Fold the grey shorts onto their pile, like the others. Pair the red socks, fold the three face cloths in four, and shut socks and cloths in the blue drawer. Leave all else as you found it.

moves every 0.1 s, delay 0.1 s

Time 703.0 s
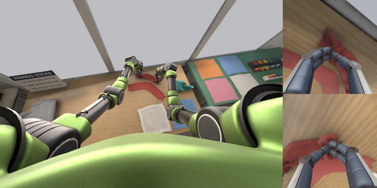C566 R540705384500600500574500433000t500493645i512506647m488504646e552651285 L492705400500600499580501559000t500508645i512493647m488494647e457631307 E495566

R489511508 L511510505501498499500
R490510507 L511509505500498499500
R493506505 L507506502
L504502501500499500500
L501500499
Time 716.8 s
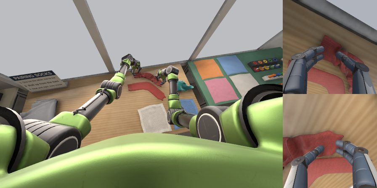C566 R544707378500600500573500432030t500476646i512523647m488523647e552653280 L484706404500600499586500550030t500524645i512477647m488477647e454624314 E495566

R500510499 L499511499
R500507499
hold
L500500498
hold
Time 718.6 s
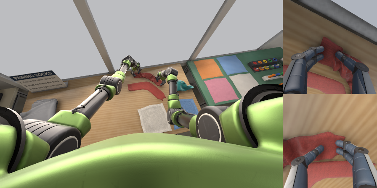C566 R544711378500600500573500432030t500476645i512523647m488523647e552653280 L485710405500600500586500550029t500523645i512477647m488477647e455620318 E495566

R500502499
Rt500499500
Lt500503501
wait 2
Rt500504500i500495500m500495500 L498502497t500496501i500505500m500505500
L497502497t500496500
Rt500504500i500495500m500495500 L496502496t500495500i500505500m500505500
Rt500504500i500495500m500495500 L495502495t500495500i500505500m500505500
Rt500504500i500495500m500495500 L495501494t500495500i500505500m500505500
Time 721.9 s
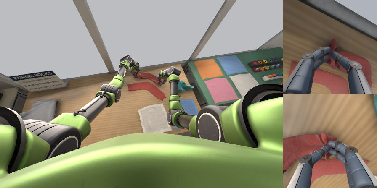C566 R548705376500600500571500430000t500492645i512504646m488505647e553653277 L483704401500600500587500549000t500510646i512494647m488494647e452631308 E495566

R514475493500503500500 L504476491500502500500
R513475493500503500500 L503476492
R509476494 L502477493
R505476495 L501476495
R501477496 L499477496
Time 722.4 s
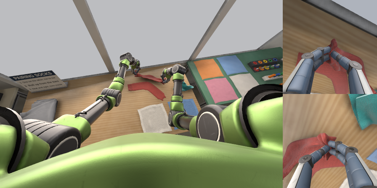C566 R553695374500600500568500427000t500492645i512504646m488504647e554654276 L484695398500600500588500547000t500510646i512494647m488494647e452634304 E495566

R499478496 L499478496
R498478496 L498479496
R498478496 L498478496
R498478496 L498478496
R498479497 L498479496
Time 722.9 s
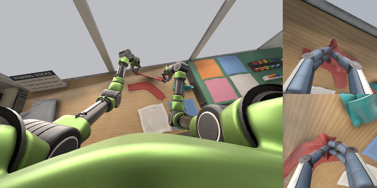C566 R553687373500600500568500427000t500492645i512504646m488504647e554654276 L484687397500600500588500547000t500510646i512494647m488494647e452635303 E495566

R499485497 L499485497
hold
hold
hold
hold
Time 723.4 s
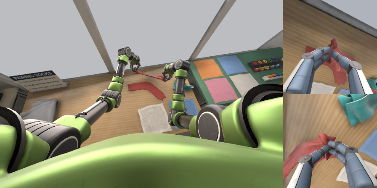C566 R553682372500600500568500427000t500492645i512504646m488504647e554653277 L484682396500600500588500547000t500510646i512494647m488494647e452635303 E495566

R499499499
hold
R498499497 L499499496
R496501490 L496500490
R494502483 L494502483
R492503477 L492503477
R492502475 L491503475
R491503475 L491503475
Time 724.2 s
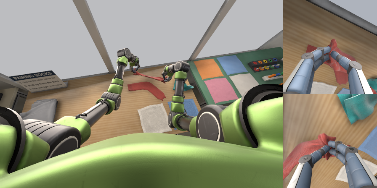C566 R551682368500600500568500427000t500492645i512504646m488504647e553654273 L482682392500600500588500547000t500510646i512494647m488494647e451638299 E495566

R491505475 L491505476
R492511477 L492511477
R492516478 L492517477
R492520478500500499500 L492520478
R492522478 L492521479
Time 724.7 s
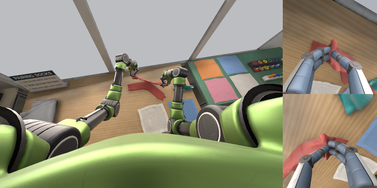C566 R548686358500600500568500427000t500492645i512504646m488504647e552656261 L479686382500600500588500547000t500510646i512494647m488494647e449645289 E495566

R493522478 L493522479
R493522479 L493522479
R493520480 L493520480
R493518482 L493518481
R494517482 L494517482
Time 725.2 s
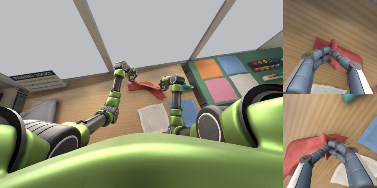C566 R545694351501600500568500426000t500492645i512504646m488504647e551656253 L476694375500600500588500547000t500510646i512494647m488494647e447649282 E495566

R494516482 L494516482
R494516482 L494516482
R494515484 L494515484
R497514490 L496515490
R499514496 L499514496
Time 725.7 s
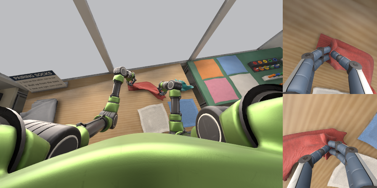C566 R543702343501600500568500426000t500492645i512504646m488504647e551656244 L474702368500600500588500547000t500510646i512494647m488494647e445652274 E495566

R501513502 L501513501
R501513504 L501512504
R501512504 L501512504
R501510503 L501511503
R501507501 L501507501
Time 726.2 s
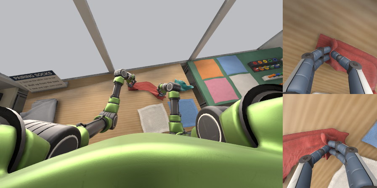C566 R543708344501600500568500426000t500492645i512504646m488505647e551656245 L474707369500600500588500547000t500510646i512494647m488494647e446651275 E495566

hold
hold
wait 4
L500500500
hold
hold
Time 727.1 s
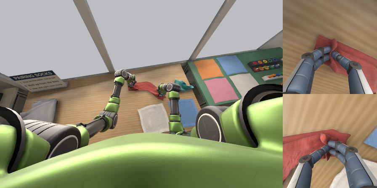C566 R543709345501600500568500426000t500492645i512504646m488505647e551656245 L474709369500600500588500547000t500510646i512494647m488494647e446651275 E495566

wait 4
L500500499
R500500500 L500501499
hold
L500501499
R500500499
hold
hold
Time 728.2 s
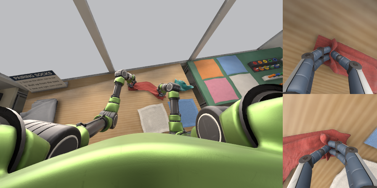C566 R543709345501600500568500427000t500492645i512504646m488505647e551656245 L474710369500600500588500547000t500510646i512494647m488494647e446651276 E495566

Rt500522488i500483491m500482491 L499500499t500476487i500519490m500518490
R501500498t500510493i500494495m500493495 L498500499t500487492i500508494m500507494
R502500497t500492499i500511499m500510499 L497500499t500505498i500491498m500490498
R502499496t500482501i500519500m500518500 L496499498t500515500i500482499m500482500
R502499496t500480502i500521501m500521501 L496499498t500518502i500480501m500481501
R502499496t500487501i500514501m500514501 L495499497t500513502i500487501m500487501
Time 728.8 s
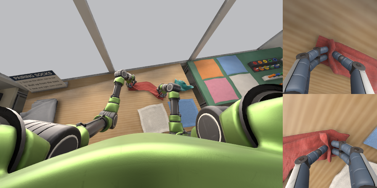C566 R544709344501600500568500427024t500478645i512519646m488519646e551656244 L473710369500600500588500547025t500522645i512480646m488480646e445651275 E495566

R503499496t500496500i500506500 L495500497t500505500m500495500
R503499496i500501500 L495500497i500499500m500499500
R503500496 L496500498
R503500496 L496500498
R503501496 L496500498
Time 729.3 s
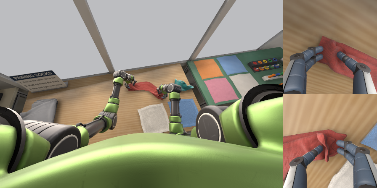C566 R545709343501600500568500426035t500474645i512525646m488526647e550656243 L471710369500600500588500547035t500527645i512475647m488475646e445652274 E495566

R503500496m500499500 L496501497t500499500i500501500m500501500
R503501496 L496501497t500496499i500504499m500503499
Lt500493499i500506499m500506499
hold
R500501498 L499500500m500503500
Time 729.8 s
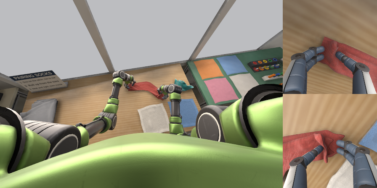C566 R546710342501600500568500427034t500474645i512525646m488525647e550656243 L470710368500600500588500547025t500521644i512479646m488480646e444652274 E495566

L500501500t500499500
R500500499
L500500499t500501501
Li500500501m500499501
Lt500502501
hold
Lt500501500
R500499499501500501500 L499492499t500502500i500498500m500499500
R500499499502500502500 L498482499t500506500i500494500m500494500
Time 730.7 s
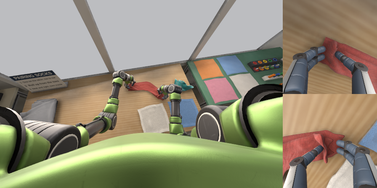C566 R546710342501600500568500427034t500474645i512525646m488525647e550656243 L470710368500600500588500547024t500522645i512480646m488480646e444652274 E495566

R500499498503501503500 L497472499t500509500i500490500m500490500
R500500498503501504500 L496466498t500508500i500490500m500490500
R500500498503500503500 L488470492m500494500
L476477483500499500500i500497500
R500500499501500501500 L465485476500498500500
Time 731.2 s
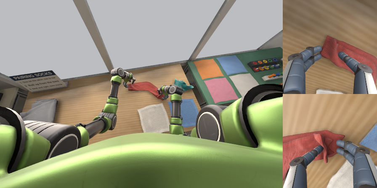C566 R546710341497600503567505426034t500474645i512525646m488525647e549655241 L469701368500600500588500547044t500531645i512470646m488470646e444652273 E495566

R500499499501500501500 L460489471
L458490470500498500500
R500500499501500501500 L458490470500498501500
L458490470
L458490470499498501500
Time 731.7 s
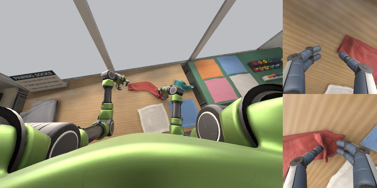C566 R546710342495600505567507426034t500474645i512525646m488525647e549655240 L452695356500600501587500550045t500532645i512469646m488469646e440655261 E495566

R501500499501500501500 L458490470499498500500
L458490470499498500500
L458491470500498500500
L458490471500498501500
R500500499501500500500 L467493477
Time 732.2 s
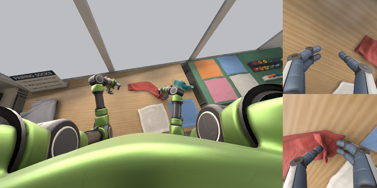C566 R546710341494600506567508426034t500474645i512525646m488525647e549655240 L436692346500600500586500552045t500532645i512469646m488469646e439656254 E495566

L480495486
hold
hold
hold
hold
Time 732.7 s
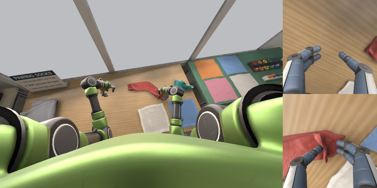C566 R546710342494600506567509426034t500474645i512525646m488525647e549655239 L428690340499600500585500553045t500532645i512469646m488469646e439656251 E495566

hold
R500501499
hold
R500502499
Rm500501500
hold
hold
R500502500i500501501
Rm500501501
hold
R500502499
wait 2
Rt500504500i500495500m500496500
R499502500m500495500
R498502501t500504500i500495500
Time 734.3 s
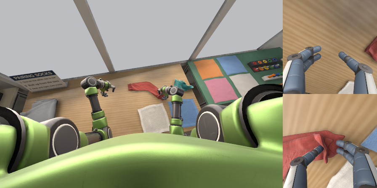C566 R546711342495600506567508426031t500476645i512523646m488523646e549655240 L428690340499600500585501553045t500532645i512469646m488469646e439656252 E495566

R497502502t500504500i500496500m500496500
R497501502t500504500i500496500m500496500
R497501502t500504500i500496500
R498501502t500504500i500496500m500497500
R498501502t500504501i500496501m500497501
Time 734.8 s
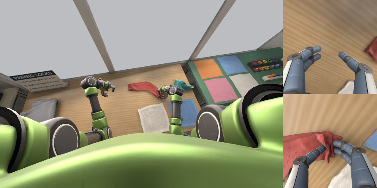C566 R545711343494600506567508426019t500481645i512516646m488517646e549655241 L428690340499600500585501553045t500532645i512469646m488469646e439656252 E495566

R498502502t500504501i500496501m500497501
R497502502t500505500i500496500m500496500
R497502502t500506500i500495500m500495500
R498502502t500506500i500495500m500495500
R498502501t500506500i500495500
